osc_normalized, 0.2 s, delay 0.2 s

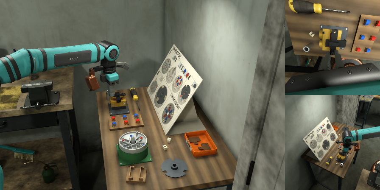R 530 460 96, 0 0 -100, 52 -85 0, 15. Camera 748 -791 826, -4 86 -51, 100 4 -2

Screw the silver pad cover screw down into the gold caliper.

[0.000, 0.000, 0.000, 0.000, 0.000, 0.000, 1.00]
